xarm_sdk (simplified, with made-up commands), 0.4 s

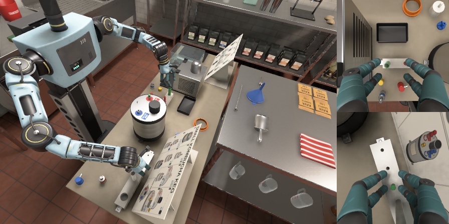R 572 -231 836, 7 25 -97, 96 -28 0, 22, tips 18 -19 131, 19 19 131, -19 19 131, -19 -19 131. L 476 301 953, 34 0 -94, -1 -100 0, 50, tips 19 33 131, 19 -32 131, -19 -32 131, -19 32 131. Base. Camera 780 -489 1682, -22 59 -78, 90 42 7
right.set_servo_cartesian([571.9, -230.7, 836.4, -179.8, -15.1, 74.0])
right.set_gripper_position(166)
right.move_thumb(18.5, -19.2, 131.2)
right.move_index(18.6, 18.8, 131.2)
right.move_middle(-18.6, 19.3, 131.0)
right.move_ring(-18.6, -19.1, 131.3)
left.set_servo_cartesian([476.4, 300.7, 952.7, -180.0, -20.0, -0.7])
left.set_gripper_position(377)
left.move_thumb(18.6, 33.4, 131.4)
left.move_index(18.6, -32.3, 130.7)
left.move_middle(-18.6, -32.3, 130.7)
left.move_ring(-18.6, 32.2, 130.7)
base.move(0.0, 0.0, 0.0)

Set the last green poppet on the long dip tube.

right.set_servo_cartesian([572.2, -230.4, 832.4, -179.9, -15.1, 74.0])
right.set_gripper_position(123)
right.move_thumb(18.5, -14.2, 131.2)
right.move_index(18.6, 13.8, 131.2)
right.move_middle(-18.6, 14.3, 131.0)
right.move_ring(-18.6, -14.1, 131.2)
left.move_index(18.6, -32.7, 130.7)
left.move_middle(-18.6, -32.7, 130.7)
left.move_ring(-18.6, 32.6, 130.7)
base.move(-0.1, 0.0, 0.0)
